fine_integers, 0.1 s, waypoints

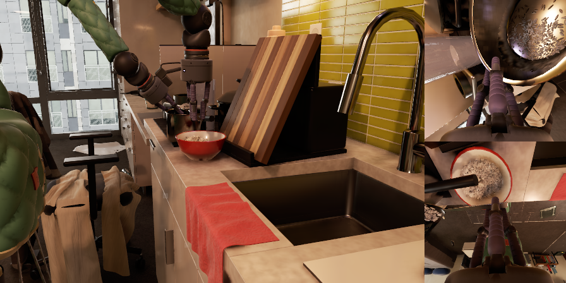R 580 -12 1044, -1 3 -100, 47 -88 -3, 19. L 588 286 1005, 70 22 -68, -34 -74 -58, 14. Camera 353 -933 1205, 27 93 -24, 96 -28 0
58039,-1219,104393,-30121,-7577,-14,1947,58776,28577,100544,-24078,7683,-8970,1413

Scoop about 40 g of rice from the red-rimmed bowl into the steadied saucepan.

59346,6734,107393,-32561,-8859,706,22,58938,28643,100488,-23966,7698,-8857,747
